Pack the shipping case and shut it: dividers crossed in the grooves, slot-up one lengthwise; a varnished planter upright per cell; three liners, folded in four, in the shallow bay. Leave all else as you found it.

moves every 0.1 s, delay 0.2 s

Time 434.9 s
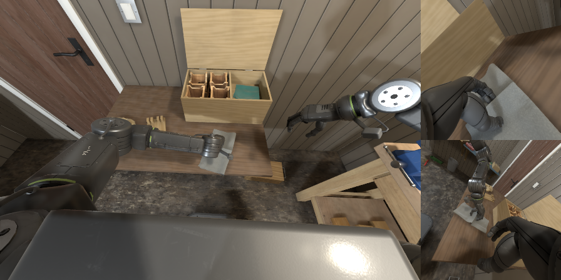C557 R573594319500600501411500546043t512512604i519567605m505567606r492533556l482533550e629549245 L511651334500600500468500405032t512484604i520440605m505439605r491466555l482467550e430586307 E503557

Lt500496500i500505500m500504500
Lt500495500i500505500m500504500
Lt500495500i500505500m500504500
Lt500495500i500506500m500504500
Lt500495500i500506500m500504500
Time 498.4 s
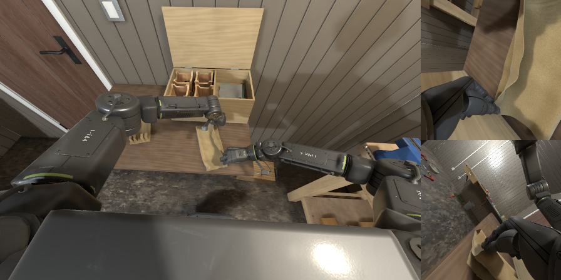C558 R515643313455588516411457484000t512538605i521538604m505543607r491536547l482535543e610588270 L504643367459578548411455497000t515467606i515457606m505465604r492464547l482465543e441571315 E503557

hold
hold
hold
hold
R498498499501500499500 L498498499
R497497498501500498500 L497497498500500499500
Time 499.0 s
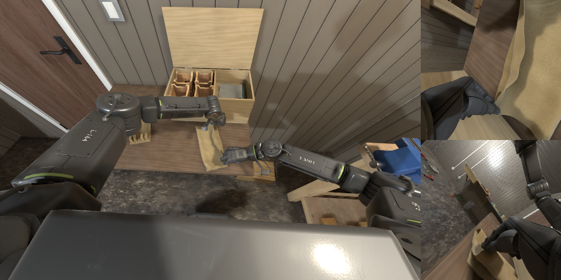C558 R516643313455588516411458484000t512538605i521538604m505543607r491536547l482535543e610591268 L504643367459578548411455497000t515467606i515457606m505465604r492464547l482465543e441571315 E503557

R495495498501500497500 L495496498500500498500
R494494497500500497500 L494494498499500496500
R492493498501501496500 L492493498499500496500
R490492497501500495500 L491492498499500495500
R489491497501500494500 L489491497499499494500
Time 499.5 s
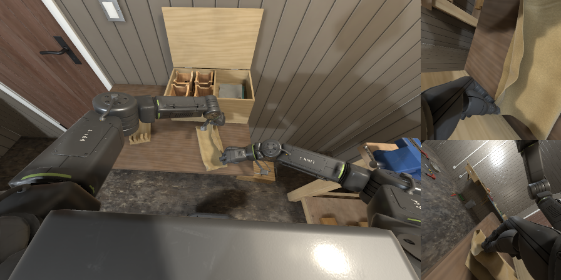C558 R514642313459589517409461484000t512538605i521538604m505543607r491536547l482535543e610589270 L503642367461579547409458497000t515467606i515457606m505465604r492464547l482465543e438570314 E503557

R488490496501500493500 L488490497499499493500
R487489495501500493500 L486489497498499492500
R485487494502500492500 L485487497498500491500
R483486494502500491500 L483487496498500490500e473494494
R480487494502499490500 L481487496498499489500
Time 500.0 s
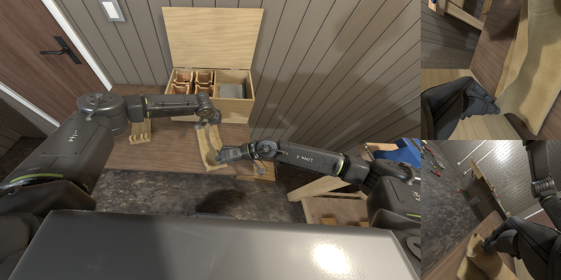C558 R510639312466592519406469484000t512538605i521538604m505543607r491536547l482535543e609585276 L499638366468583545406466497000t515467606i515457605m505465604r492464547l482465543e429569313 E503557

R477488494502499489500 L478488496498498488500
R475490494502498489500 L475490495498498487500
R473492494503498488500 L473492494498498487500
R472494493503498488500 L472494494498497487500
R472495493503497489500e467502526 L472495494498497487500
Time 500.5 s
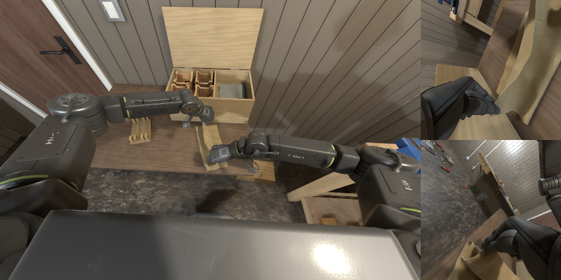C558 R502634310480596521403484481000t512538605i521538604m505543607r491536547l482535543e601584285 L491634364482589543402481496000t515467606i515457605m505465604r492464547l482465543e415568308 E503557

R474496494502497490500e467500525 L473496495499497488500
R476497494502497490500 L475498495499498489500
R476499494502498491500 L476499495499498490500m499506496
R476501494502498492500 L477501495498499490500
R476504494502498493500 L476504495498499491500
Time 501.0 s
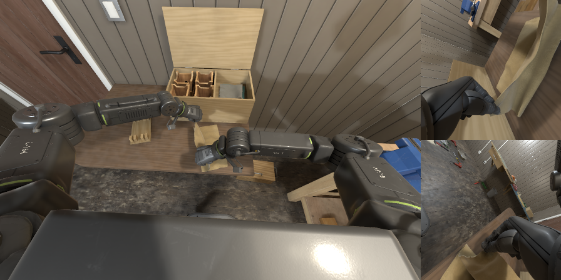C558 R491633307495597524403501477000t512538605i521538604m505543607r491536547l482535543e588585294 L479632362497592540400500493000t515467606i515457605m505465604r492464547l482465543e403569300 E503557

R477506494502498493500 L476506495498500492500
R479507494502498494500 L478507495499500494500
R481506494501498495500 L481507495499500495500
R485505495501498497500e479509502 L485505496499500496500
R488504496501499497500e483511499 L488504497499500496500t500475490
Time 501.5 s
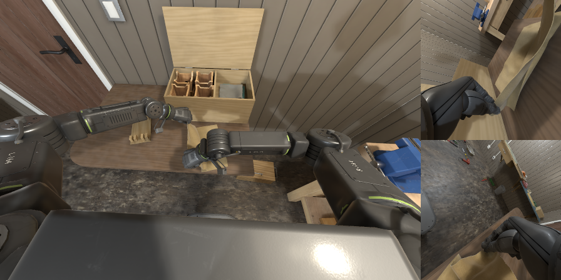C558 R482635306504596526404511474000t512538605i521538604m505544607r491536547l482535543e576587299 L470635361507592538401511492000t515467606i515457605m504465603r492464547l482465543e396571293 E503557

R492503497e487509498 L491503497
R494502498e491505499 L494502498500500498500
Re495502500
R499500499
hold
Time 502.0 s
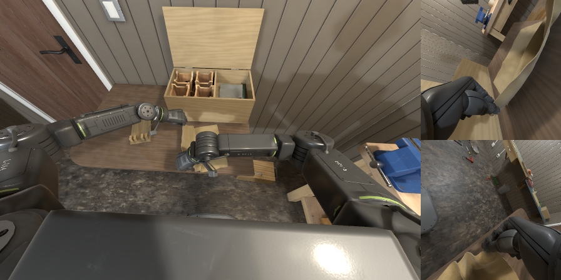C558 R478636305507596527405514474000t512538605i521538604m505544607r491536547l482535543e571591299 L466636360511592537401515492000t515467606i515457606m504465603r492464547l482465543e394573290 E503557

hold
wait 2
L502499499
hold
L503499498
hold
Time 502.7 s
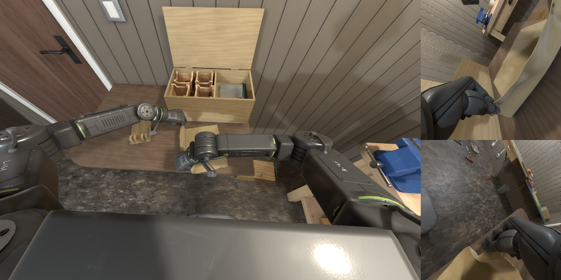C558 R478636305507596527405514474000t512538605i521538604m505544607r491536547l482535543e571591299 L466636360511592537401515492000t515467606i515457606m504465603r492464547l482465543e394573290 E503557

hold
L501499499
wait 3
R502499499 L502498499
R503498499500500501500 L503498500500501501500
R505498500 L505497500500501502500
R506497500499500502500 L506497501500501503500
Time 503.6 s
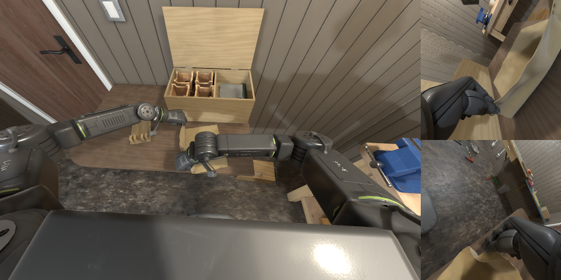C558 R478636305507596527405514474000t512538605i521538604m505544607r491536547l482535543e571591299 L467636360511592537401515492000t515467606i515457606m504465603r492464547l482465543e394573291 E503557

R507497500499500503500 L507496501501501504500e506492509
R508496501499501504500 L508496501501501505500
R509496501499501505500 L510495502501501505500
R511495501499501505500 L512495502501501506500
R512495501499501506500 L513494503501501506500
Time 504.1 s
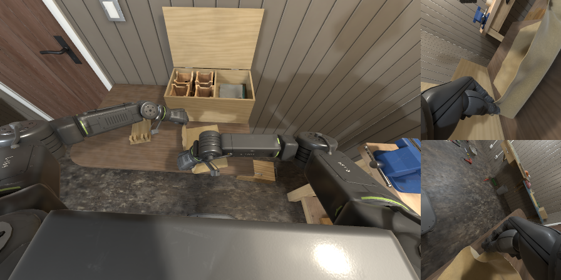C558 R480636305503597526404510474000t512538605i521538604m505544607r491536547l482535543e575591297 L469636361507592537401510494000t515467606i515457606m504465603r492464547l482465543e396571294 E503557

R513494502499502506500 L514493503500501507500
R514494502498502507500 L516493504500502508500
R516494503498502507500 L517493504501502509500
R517495502498502508500 L519494504501502510500
R519496503498502509500 L520495504502501510500
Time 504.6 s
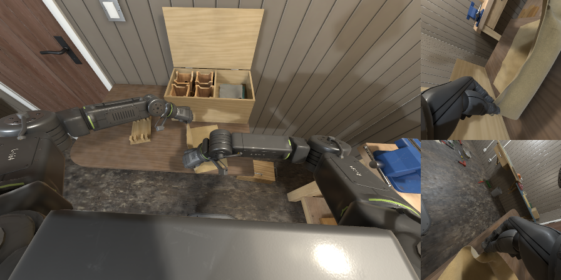C558 R485634306495597524403501476000t512538605i521538604m505543607r491536547l482535543e583591294 L474633363499593538400500496000t515467606i515457606m504465603r492464547l482465543e402568299 E503557

R520498503498502510500 L521497503502501511500
R522500503498502510500 L522499503502501512500
R522502503498503511500 L523502503502501513500
R523503504498503511500e528495481 L524503503503501513500e532494519
R523504503498503511500 L524504502503500513500
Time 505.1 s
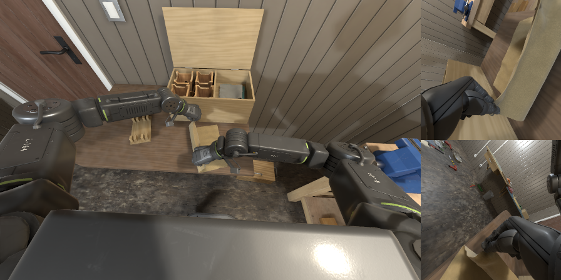C558 R492633308483596521403488479000t512538605i521538604m505543607r491536547l482535543e595590287 L482632365485591540401485498000t515466606i515457606m504465603r492464547l482465543e411566306 E503557

R523505503498502511500 L523505502503500513500
R522506503498502511500 L522506502503501512500
R520507503498502510500 L521507502503501511500
R519508503498502510500 L520508502503501511500
R518508503498501509500 L518508502503501510500
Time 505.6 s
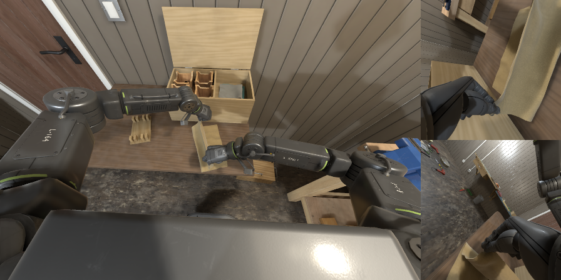C558 R501634309469593519406472483000t512538605i521538604m505543607r491536547l482535543e604588279 L491634366470585543406467498000t515466606i515457606m504465603r492464547l482465543e424564312 E503557

R517509502499501508500 L516509501502501509500
R515509502499501507500 L515509501502501508500
R514509502499501507500 L513509501502501508500
R513510502499501506500 L513509501502501507500
R513511501500500506500 L513510500502501506500
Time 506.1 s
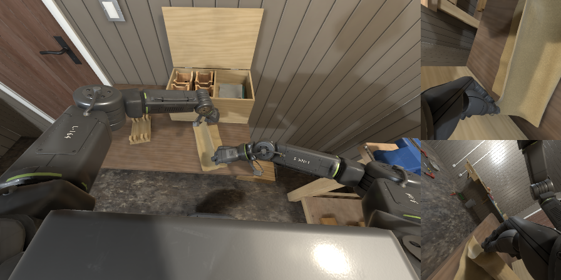C558 R508638311457589517410459486000t512538605i521538604m505543607r491536547l482535543e608590271 L498639368458578547411454498000t515466606i515457606m504465603r492464547l482465543e435566315 E503557

R512511501500500505500 L512510500502502505500
R511510501500500505500 L510510500502502504500
R509509501 L508508500502501503500
R507507501500500503500 L506507500502501503500
R505506500 L505505500
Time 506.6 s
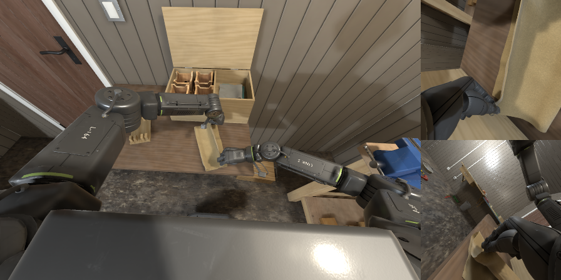C558 R513642312451585517413452486000t512538605i521538604m505543607r491536547l482535543e609594265 L502642368454574549415448498000t515466606i515457606m504465603r492464547l482465543e444568316 E503557

R503504500
L501501499
hold
hold
hold
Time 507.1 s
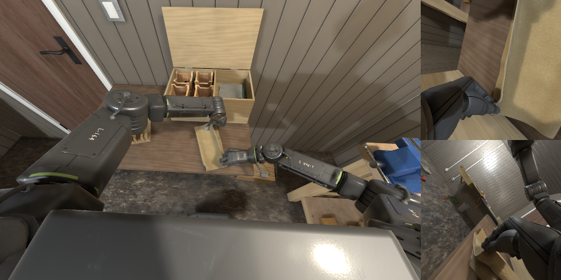C558 R515644312449584517414451486000t512538605i521538604m505543607r491536547l482535543e609595264 L504644369452572550416446498000t515466606i515457606m504465603r492464547l482465543e446569315 E503557

hold
L499500499
R498499499 L498500499
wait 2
L498499499
hold
R499500499
hold
R500500499500500501500 L500500499
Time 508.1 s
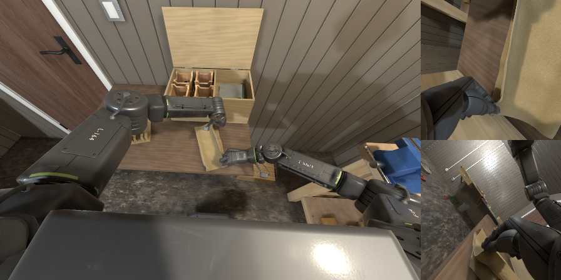C558 R514644312449584517414451486000t512538605i521538604m505543607r491536547l482535543e609595264 L504644369452572550416446498000t515466606i515457606m504465603r492464547l482465543e446569315 E503557

R501500500 L501500499
R504501500499500501500 L502501499
R506502500499501502500 L503502500500500501500
R509504500499501502500 L503503500
R511504501500501503500 L504503500
R512505501500500503500 L504503500500499500500
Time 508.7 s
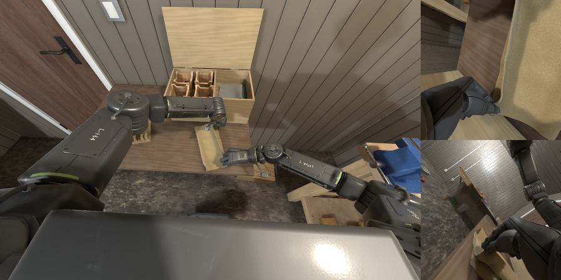C558 R516645312447583516415449487000t512538605i521538604m505543607r491536547l482535543e609596262 L505645369452572550416445498000t515466606i515457606m504465603r492464547l482465543e448570315 E503557

R512506501500500504500 L504504500
R511507501 L503504500
R509507501499501503500 L503505500
R507506500 L502504500
R505505500 L502503499
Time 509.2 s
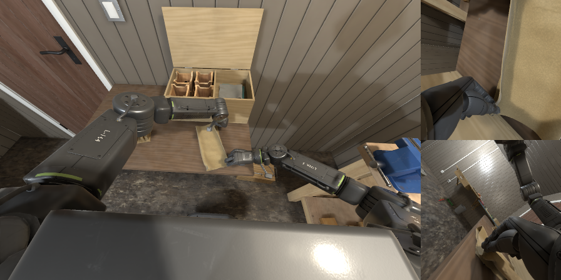C558 R521648313443581516418445488000t512538605i521538604m505543607r491536547l482535543e609598259 L507647369451572550416445497000t515466606i515457606m504465603r492464547l482465543e450571315 E503557

R503503500 L501502499
hold
hold
R499500499
hold
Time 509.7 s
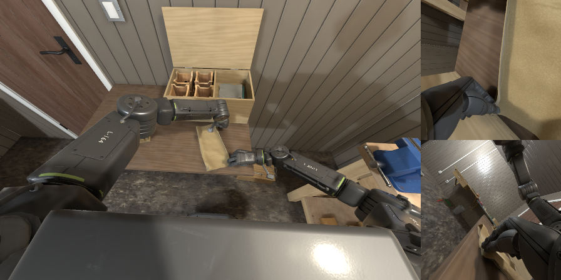C558 R523649314443580516418444489000t512538605i521538604m505543607r491536547l482535543e609598259 L507648369451572550416445497000t515466606i515457606m504465603r492464547l482465543e451572314 E503557

hold
R499499499501499500500t502518493i497495498m499490495 L499498499t500479492i502512495m500503497r500500501l500500501
R499498499t501503498i499503500m500500497r500500501l501498502 L498497499t499495498i504503499m501489502r500502502l501502502
Rt501490500i501516502m501512499r500499504l500499504 L498496499t498512499i503488500m501475502r500501504l501501504
R499497499t501485500i500518501m501514499r500498505l500498504 Lt496521499i502478500m501471503r500502507l501502506
R499497499t501485500i499516500m500515500l500499503 L499497499t497523497i501477498m501479500
R499497499t500487499m500507500r500500502 L499497498t499514499i501486499
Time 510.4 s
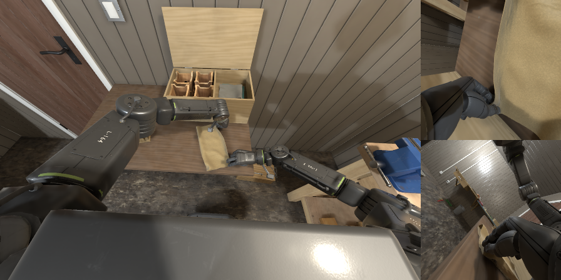C558 R523649314443580516418444487012t513529605i521552606m506555605r491535551l482533547e609598259 L507648369451572550416445497024t513478605i519442606m505440606r492466553l483467548e451572315 E503557

R499497499t500493500r500500502l500500501 L499497498t500505499i500495499l500500501
Rm500499500l500500501 L499497499m500499500r500500501l500500501
R499497499r500500502l500500501 L499497499
Rl501500501 L499497499
Rr500500501l501500501 L499497499i500501500
